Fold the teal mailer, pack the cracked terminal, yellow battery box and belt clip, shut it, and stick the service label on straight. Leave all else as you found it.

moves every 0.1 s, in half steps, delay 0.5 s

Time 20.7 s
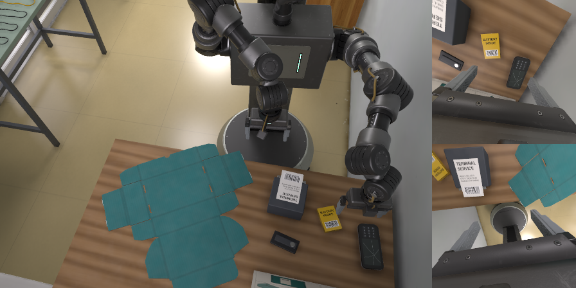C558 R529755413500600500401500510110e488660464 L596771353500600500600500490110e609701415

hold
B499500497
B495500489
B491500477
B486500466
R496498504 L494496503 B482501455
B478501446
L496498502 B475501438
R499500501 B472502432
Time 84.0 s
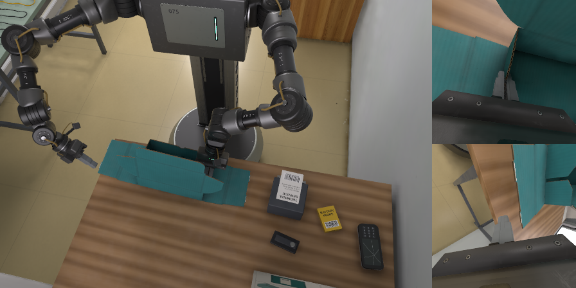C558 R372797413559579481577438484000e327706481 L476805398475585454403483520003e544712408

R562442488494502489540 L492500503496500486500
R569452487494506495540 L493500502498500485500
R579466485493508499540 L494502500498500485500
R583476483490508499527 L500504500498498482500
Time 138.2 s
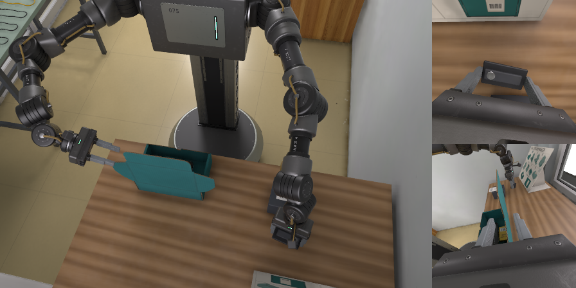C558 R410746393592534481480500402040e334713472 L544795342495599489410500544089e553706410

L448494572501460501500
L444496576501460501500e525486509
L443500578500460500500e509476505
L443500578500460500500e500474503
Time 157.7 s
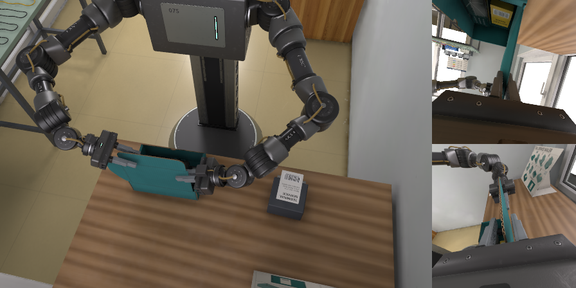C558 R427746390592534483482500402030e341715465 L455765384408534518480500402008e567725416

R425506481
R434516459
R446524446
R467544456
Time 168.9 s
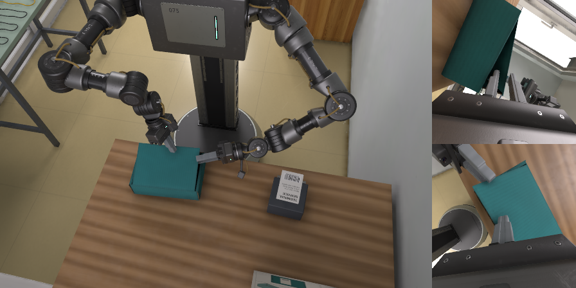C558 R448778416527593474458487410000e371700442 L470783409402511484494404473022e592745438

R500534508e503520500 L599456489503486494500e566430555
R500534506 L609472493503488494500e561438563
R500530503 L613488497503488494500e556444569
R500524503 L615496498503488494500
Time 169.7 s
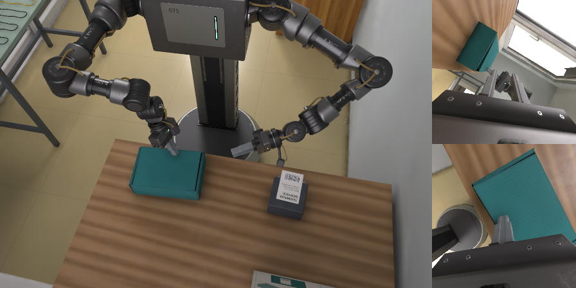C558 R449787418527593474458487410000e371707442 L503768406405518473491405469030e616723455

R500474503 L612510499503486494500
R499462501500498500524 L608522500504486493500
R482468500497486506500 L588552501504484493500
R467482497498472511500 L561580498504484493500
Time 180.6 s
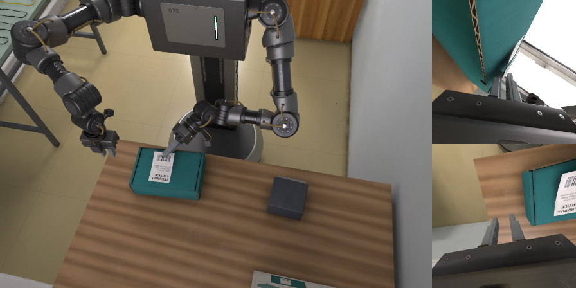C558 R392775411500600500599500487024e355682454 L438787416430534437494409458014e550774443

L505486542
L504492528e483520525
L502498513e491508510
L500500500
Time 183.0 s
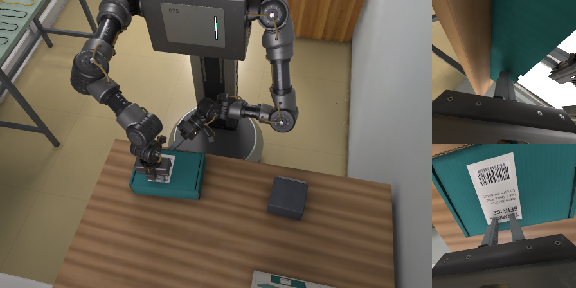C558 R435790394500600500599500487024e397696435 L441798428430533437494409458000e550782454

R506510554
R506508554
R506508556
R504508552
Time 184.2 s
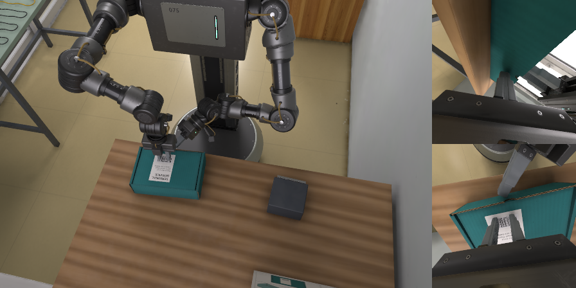C558 R438791417500600498599500487024e387695437 L441798428430533437495409458000e550782454

R411450512500500500540 L554472524500506503540
R400460512503500500529e414462541 L573466509500508503540e587468481
R394466512 L586462497500510506539e603448469
R393466511 L589462494500510506500
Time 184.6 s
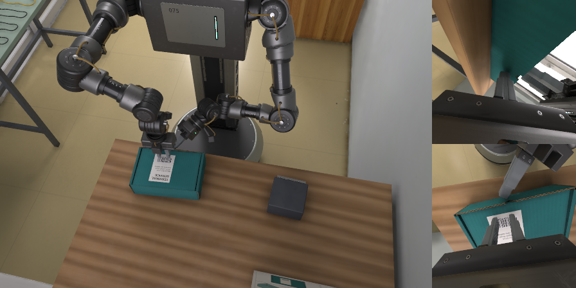C558 R437786417500600500599500487024e384690438 L441798428430533437495409458000e551783455

R393466514500500500500 L589462494500510506500
R399468514e426470558 L582462496499510504500
R432480509e457474539 L554476497500506503500
L523490499
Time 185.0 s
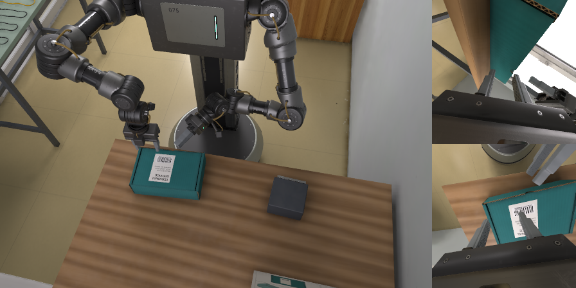C558 R422777419500600500599500487069e372684443 L450793432428533439494409458045e560780455

R497498500
hold
R500500500
L514494502
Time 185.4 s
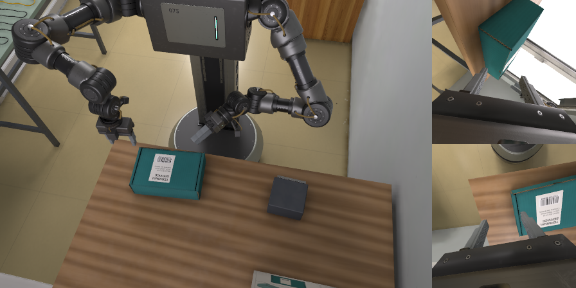C558 R402770422500600500599500487070e355679454 L467786431423530444495409458069e581768450

L541486505
L566478508
L576476509e575442519
L576474509e575436519
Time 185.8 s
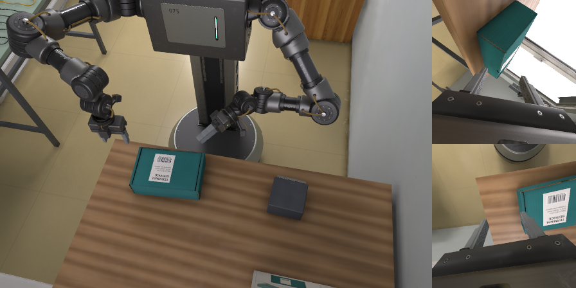C558 R398769422500600500599500488070e353677456 L470785430422530445495409458069e585765450

L574474508e575434527
L557480506e564450534
L529490504500502500500
L509498502
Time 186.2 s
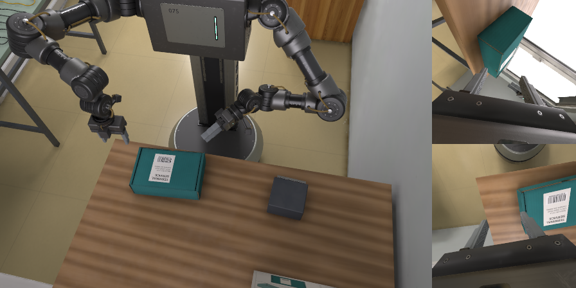C558 R398770422500600500599500487070e353677456 L477782431422530445495409458069e592761452

hold
hold
hold
hold
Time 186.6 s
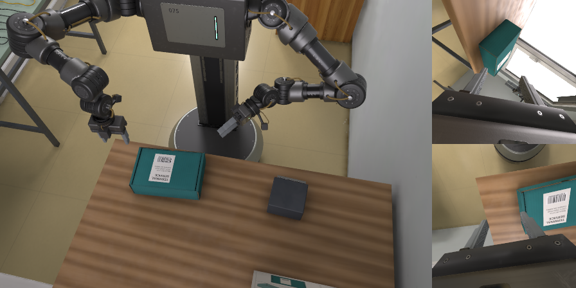C558 R398769422500600500599500487070e353677456 L491777433422530445495409458069e606749457

hold
hold
hold
hold
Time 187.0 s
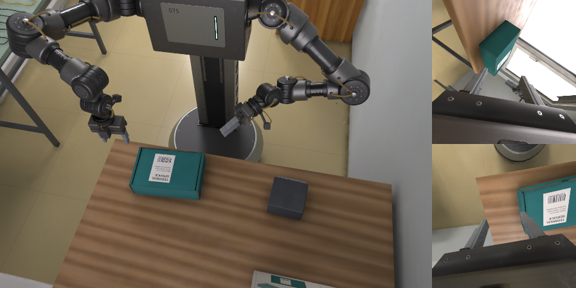C558 R398769422500600500599500487070e353677456 L492777433422530446494409458069e607747458

hold
hold
hold
hold
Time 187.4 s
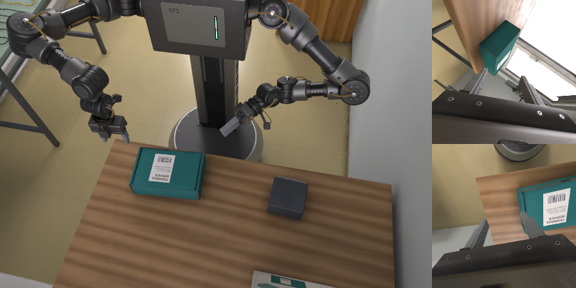C558 R398769422500600500599500487070e353677456 L492777433422530446494409458069e607747458

hold
hold
hold
hold
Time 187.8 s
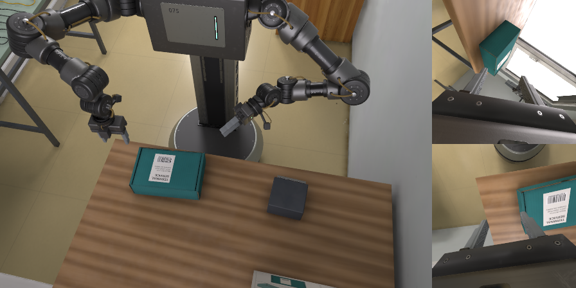C558 R398769422500600500599500487070e353677456 L492777433422530446494409458069e607747458

done
